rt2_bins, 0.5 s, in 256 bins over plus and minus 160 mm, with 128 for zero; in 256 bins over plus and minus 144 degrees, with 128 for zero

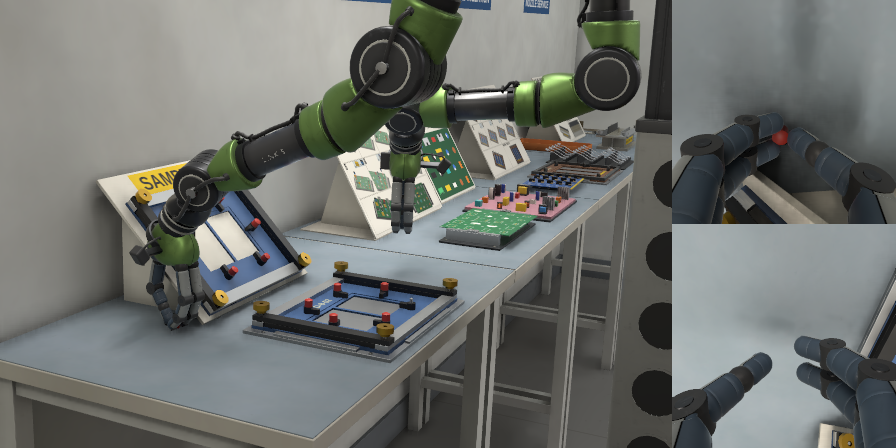R 399 -250 97, 0 0 -100, -34 94 0, 17, tips 0 -18 146, 12 16 147, -12 17 147. L 588 213 12, 0 0 -100, 98 -18 0, 4, tips 0 11 146, 12 -9 148, -12 -10 147. Base. Camera -228 1308 468, 43 -88 -22, -89 -45 3

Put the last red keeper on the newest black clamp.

0 128 128 128 128 128 128 220 128 128 128 128 128 128 128 128 128 117 131 140 128 128 128 255 128 123 127 128 127 127 128 131 127 128 128 128
